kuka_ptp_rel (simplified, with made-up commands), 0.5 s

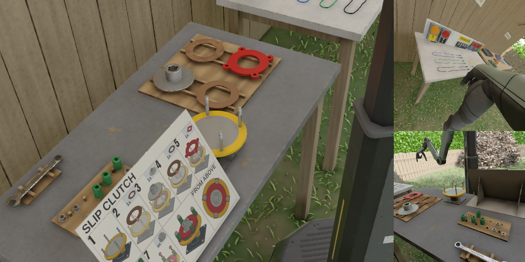R joints 50 26 116 31 -114 -32, 496 -321 301, 0 0 -100, 100 4 0, 72, tips 20 -8 149, 20 115 150, 8 53 90, -13 48 80. Torso joints 736. Base. Camera -980 540 1149, 72 -3 -69, -11 -99 -6

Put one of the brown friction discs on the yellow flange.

PTP_REL {A1 -11.10, A2 -9.78, A3 5.39, A4 -0.36, A5 3.60, A6 -2.71}
GRIP(43.6)
SET_thumb({thumb_x 0.2, thumb_y 16.5, thumb_z -3.5})
SET_index({index_x 0.4, index_y -17.6, index_z -12.4})
